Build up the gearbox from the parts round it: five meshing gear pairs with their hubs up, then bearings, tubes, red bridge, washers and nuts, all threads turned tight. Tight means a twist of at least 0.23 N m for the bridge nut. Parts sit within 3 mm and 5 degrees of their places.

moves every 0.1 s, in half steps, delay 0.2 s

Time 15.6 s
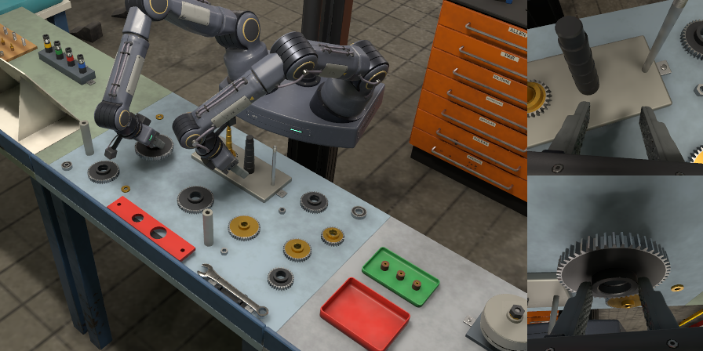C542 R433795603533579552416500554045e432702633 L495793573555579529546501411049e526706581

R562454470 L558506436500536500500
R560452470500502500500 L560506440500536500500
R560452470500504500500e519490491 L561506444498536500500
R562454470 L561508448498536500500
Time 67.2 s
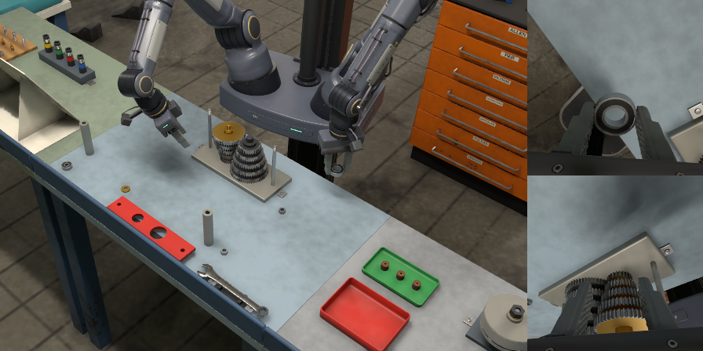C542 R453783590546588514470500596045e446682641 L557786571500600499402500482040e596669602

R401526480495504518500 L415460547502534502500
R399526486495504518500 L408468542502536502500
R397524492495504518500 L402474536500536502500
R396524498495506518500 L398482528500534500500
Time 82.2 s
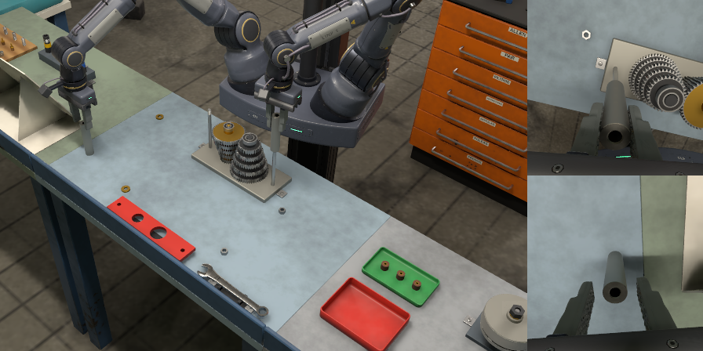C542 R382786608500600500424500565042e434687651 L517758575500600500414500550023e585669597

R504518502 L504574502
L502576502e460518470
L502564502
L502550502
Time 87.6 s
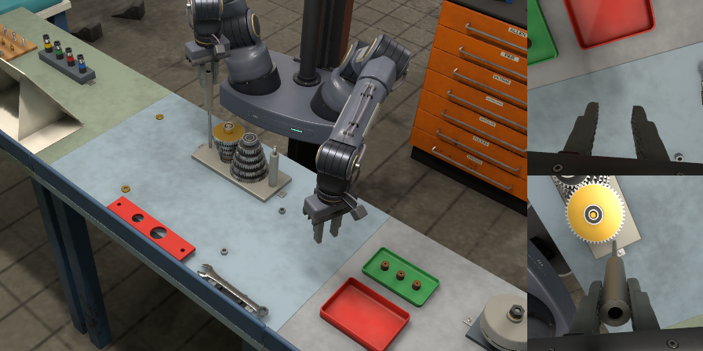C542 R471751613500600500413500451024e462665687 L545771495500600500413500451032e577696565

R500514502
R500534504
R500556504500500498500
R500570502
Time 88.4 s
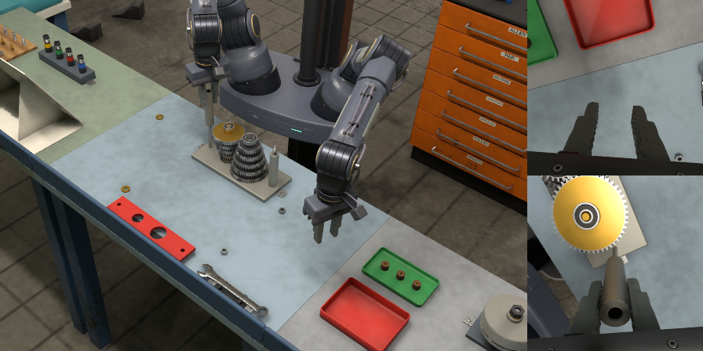C542 R471769614501600500413501451023e460665679 L545771495500600500413500451032e577696565

R500562502
R500548502
R500534502
R500524502
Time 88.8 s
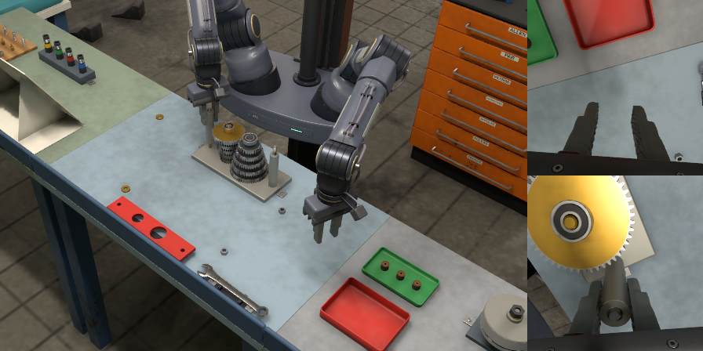C542 R471785614501600500413501451023e458667666 L545771495500600500413500451032e577696565

R500512502
hold
hold
R500498502500500500513
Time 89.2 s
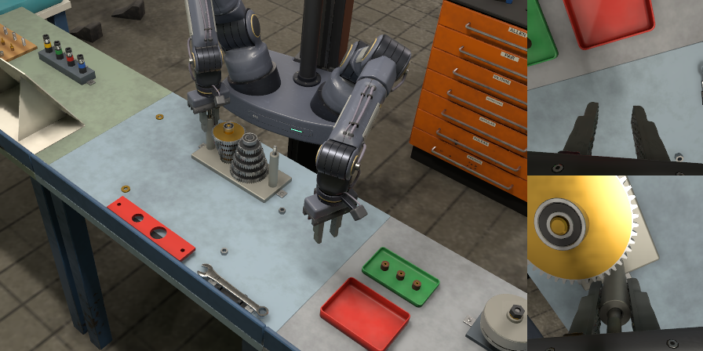C542 R471789614501600500413500451023e457669660 L545771495500600500413500451032e577696565

hold
hold
hold
R500488502
R500468502
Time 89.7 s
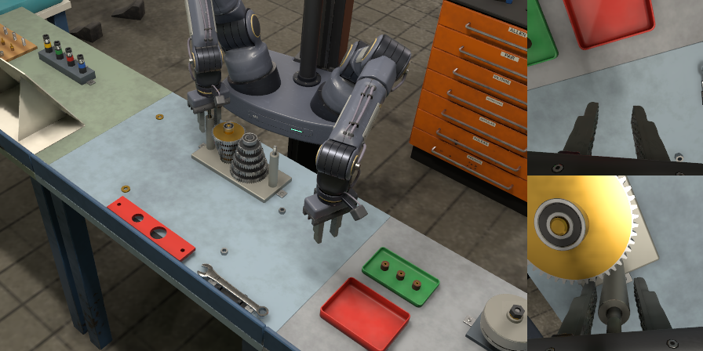C542 R471789614501600500413501451036e457669660 L545771495500600500413500451032e577696565

R496448492500498500527
R488436475500496500500
R479452449500494500500
R469488422500490500500
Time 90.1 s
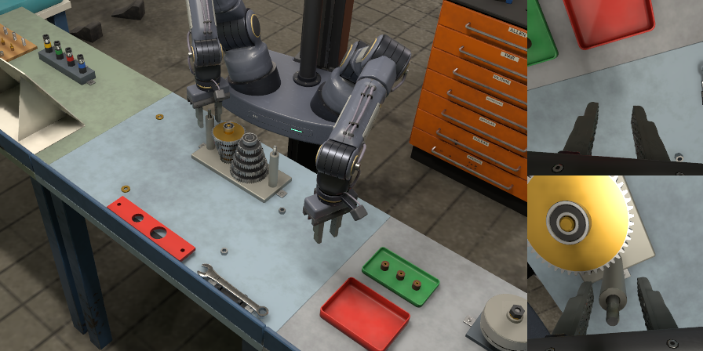C542 R470783613501600500413500450051e458667665 L545771495500600500413500451032e577696565

R462518404500488500500
R460526402500488500500
R462524404500488500500
R460526402498488500500
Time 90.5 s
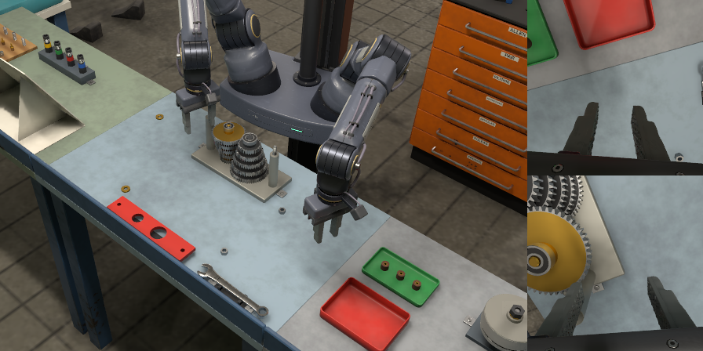C542 R464779597501600500417501444063e455670657 L545771495500600500413500451032e577696565

R460526404498488502500
R460528404498488502500
R460528404498488500500
R460528402498488500500
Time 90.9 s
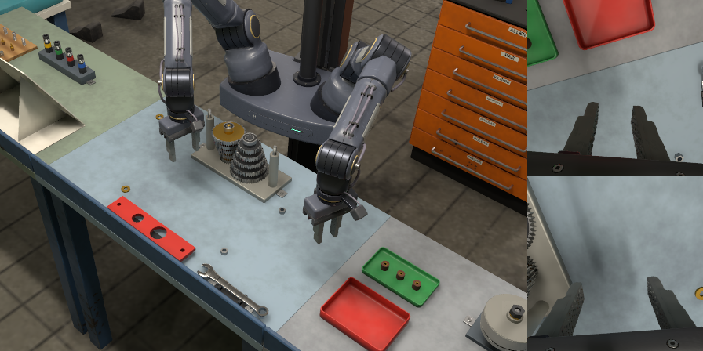C542 R455784575501600501422501437063e451680639 L545771495500600500413500451032e577696565

R460528404498490500500
R460528402498488500500
R462528404498488502500
R465526412498490502500
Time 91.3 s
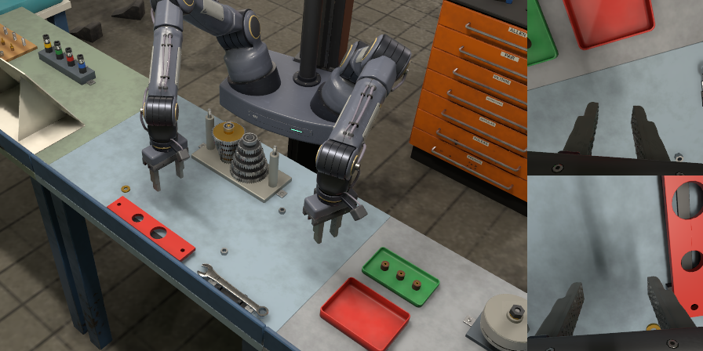C542 R446791553501600500428501430063e449695623 L545771495500600500413500451032e577696565

R469522426498492500500
R477516447498494500500
R488508471498496502500
R495502488
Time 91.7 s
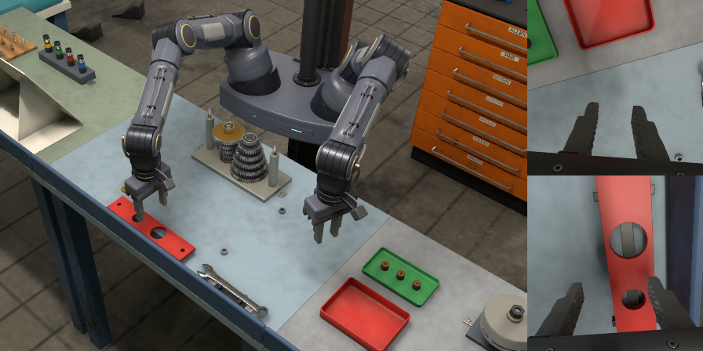C542 R438797534501600500434501425063e451717608 L545771495500600500413500451032e577696565

hold
R500498502500500500500
hold
hold
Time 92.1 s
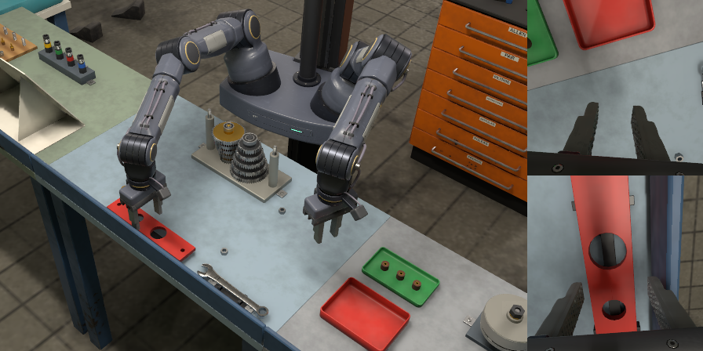C542 R436798529500600500435500424063e453723605 L545771495500600500413500451032e577696565

R503510510
R505522514
R503530510
R502534506
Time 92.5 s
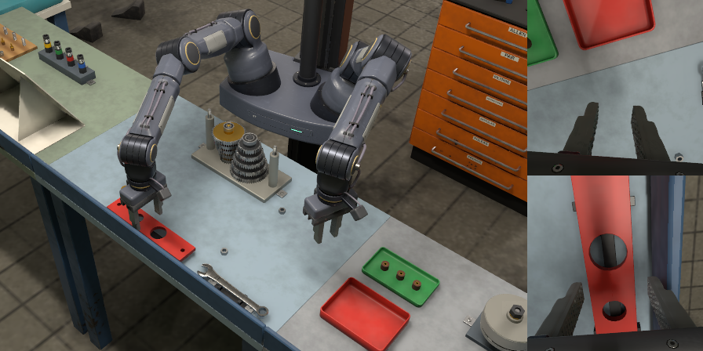C542 R437799530500600500436500424063e453723605 L545771495500600500413500451032e577696565

R500532504
R500524504
R500512502
hold
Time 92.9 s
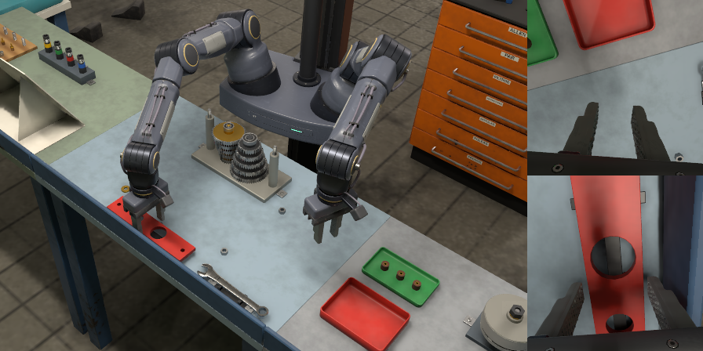C542 R437806531500600500435501424063e452725605 L545771495500600500413500451032e577696565

hold
R500498504500498500460
R500498504500498500460
R500498504500500500460
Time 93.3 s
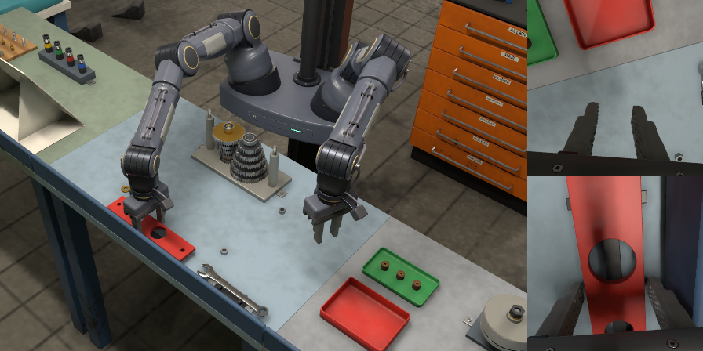C542 R437808531500600500435500424063e452726605 L545771495500600500413500451032e577696565

hold
hold
R500498502500500500490
R500494502500500500490
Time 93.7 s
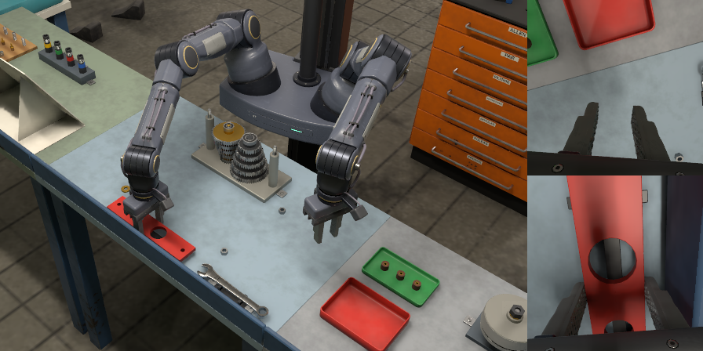C542 R437808531500600500436500423055e452726605 L545771495500600500413500451032e577696565

R500478502498500500490
R502456506
R513434517
R528422532
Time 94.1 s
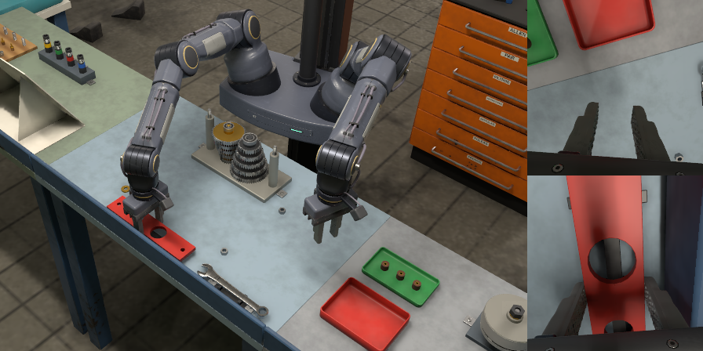C542 R437807531500600500436500423055e452725605 L545772495500600500413500451032e577696565

R545428551
R560442568
R565448576502500500500
R565448576
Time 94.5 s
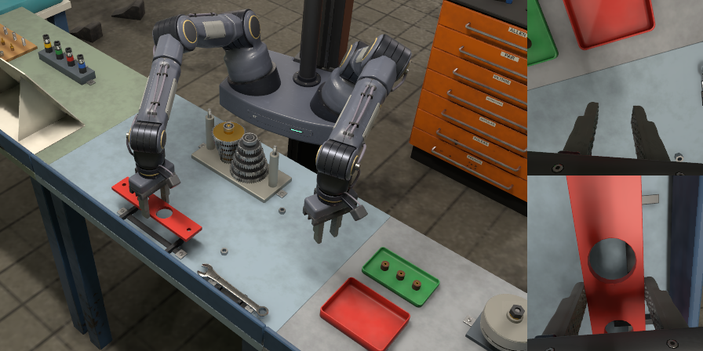C542 R443792537500600499436499423055e451708612 L545771495500600500413500451032e577696565

R565450574
R563450572
R563450572
R567450576
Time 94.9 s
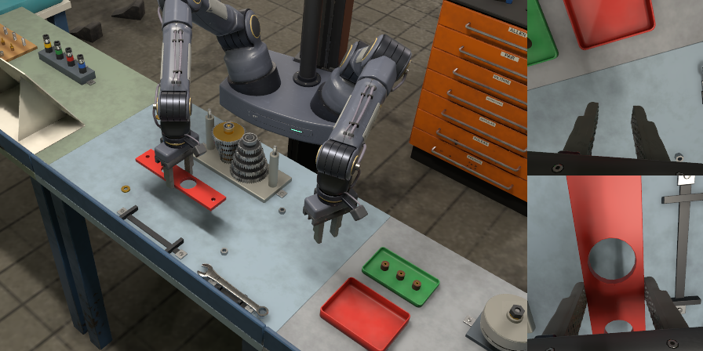C542 R457782553500600500436500423055e454689625 L545771495500600500413500451032e577696565

R567454576
R569460576
R571470578
R571480580
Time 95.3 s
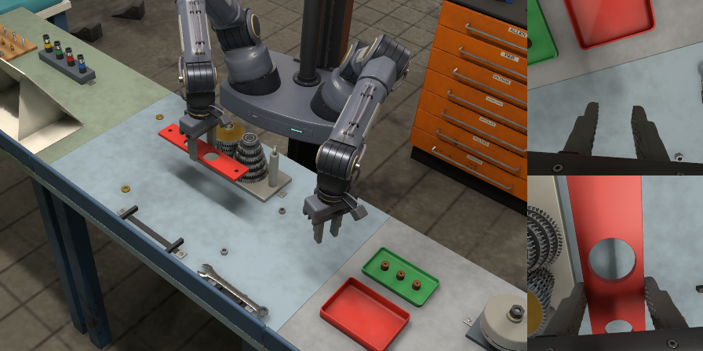C542 R471772569500600500436500423055e458677638 L545771495500600500413500451032e577696565

R567492576
R560500570
R545502553500500500500
R530502536
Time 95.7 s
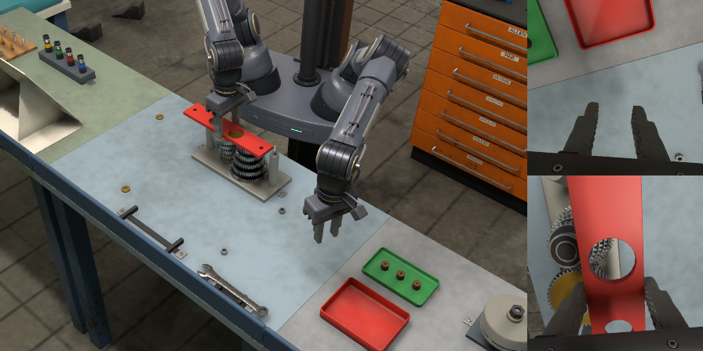C542 R487768586500600500436500423055e462670650 L545771495500600500413500451032e577696565

R515500517
hold
R500498502
hold
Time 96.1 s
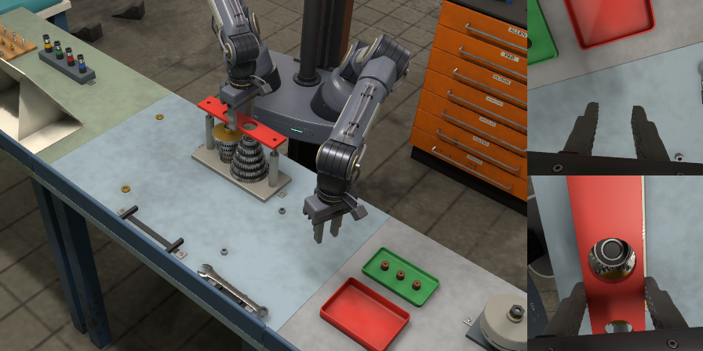C542 R494769594500600500436500424055e464668654 L545771495500600500413500451032e577696565

R500498502
R500506502
R500514500
R500520502
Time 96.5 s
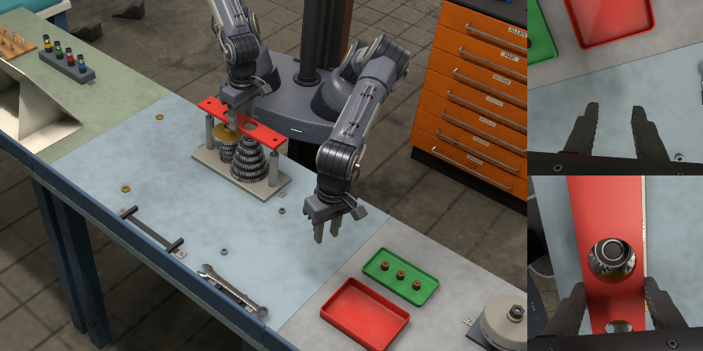C542 R494769594500600500436500423055e464668653 L545771495500600500413500451032e577696565

R500518502
R500516502
R500516502
R500514502
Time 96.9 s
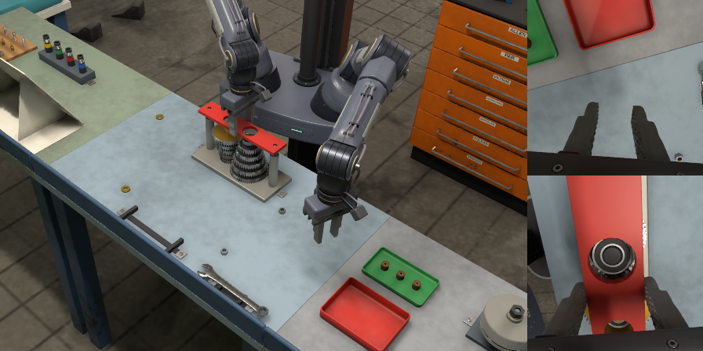C542 R494774594500600500436500423055e464669651 L545771495500600500413500451032e577696565

R500508502
hold
hold
hold
R496502504500498500500
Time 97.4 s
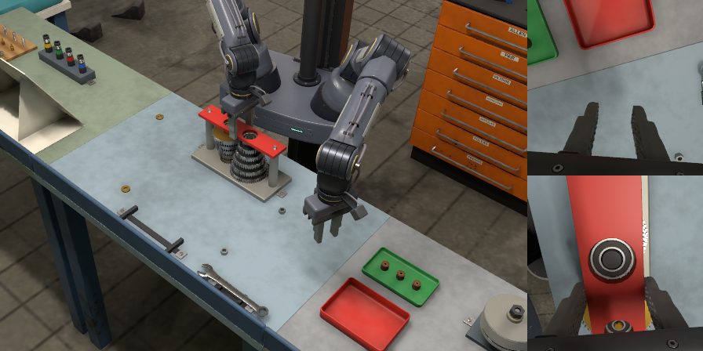C542 R494777594500600500436500424055e465669649 L545771495500600500413500451032e577696565

R494500504
hold
R498496500
R500498500
R500498498
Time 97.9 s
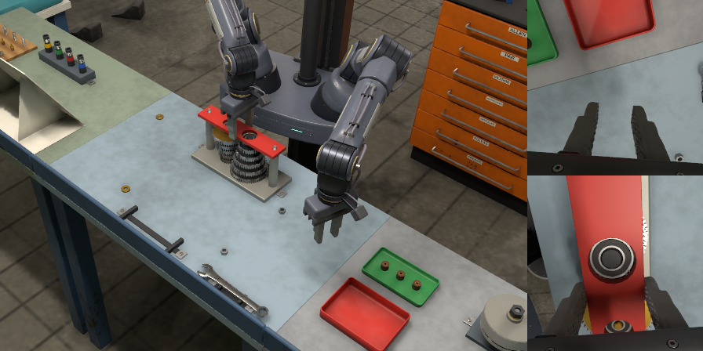C542 R494777594500600500436500423055e464670649 L545772495500600500413500451032e577696565

R502498498500500500500
R502498500498502500500
R500498502
hold
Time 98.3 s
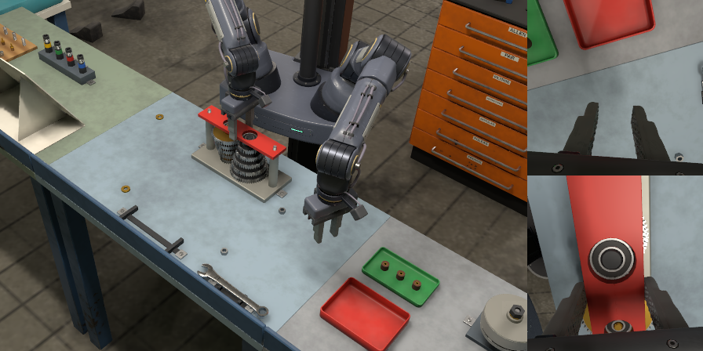C542 R494777594500600501436501423055e465670648 L545771495500600500413500451032e577696565

R498498504
R498498506
R498500506500500500500
R500500504
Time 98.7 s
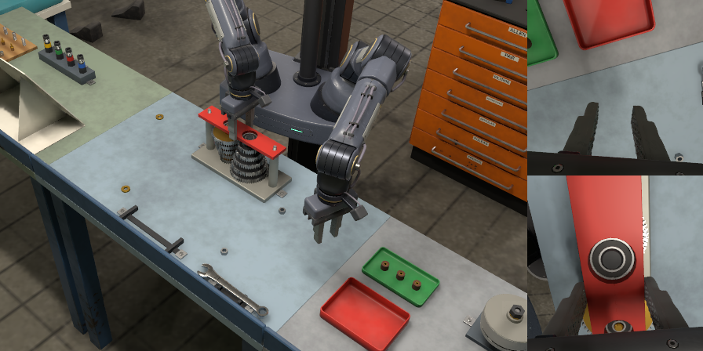C542 R494777594500600500435500424055e465670648 L545771495500600500413500451032e577696565

R502500504500498502500
R502500502
R502500500500498500500
hold
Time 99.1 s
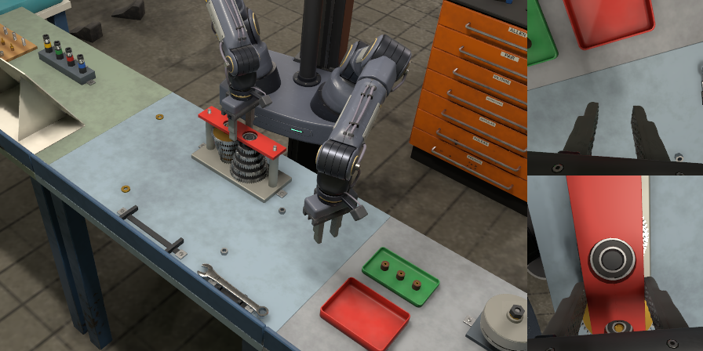C542 R494778594499600500436499423055e465670648 L545771495500600500413500451032e577696565

R500498502
R500500502500500500500
R498500502
hold
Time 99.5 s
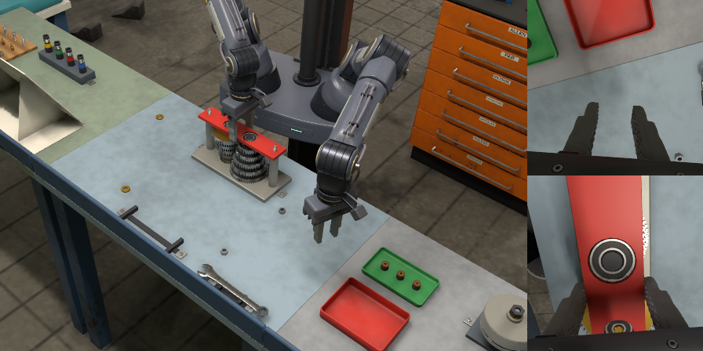C542 R494778594500600500436500423055e465670648 L545771495500600500413500451032e577696565

hold
R500498502
R500500502
R500500502
hold
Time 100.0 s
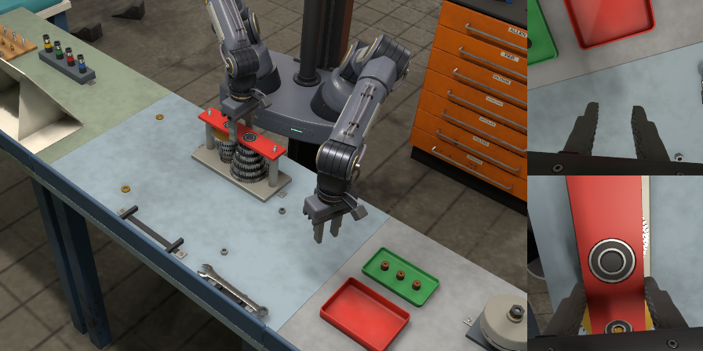C542 R494779594500600500436500423055e465670647 L545771495500600500413500451032e577696565

hold
R500500502500500500514
hold
hold
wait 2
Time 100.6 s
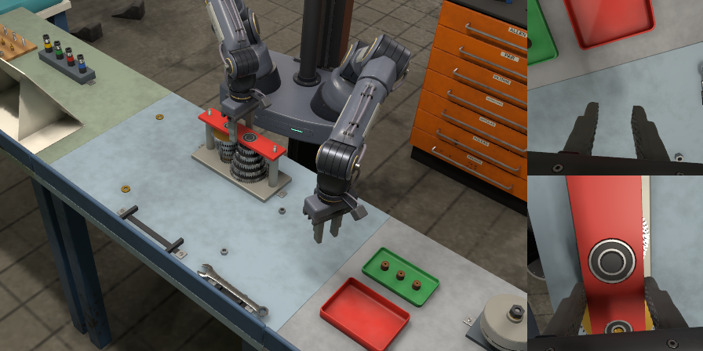C542 R494779594500600500436500423061e465670647 L545771495500600500413500451032e577696565

R498500504
R496490504
R494472502
R478464495500508500471
R447468485500520500500
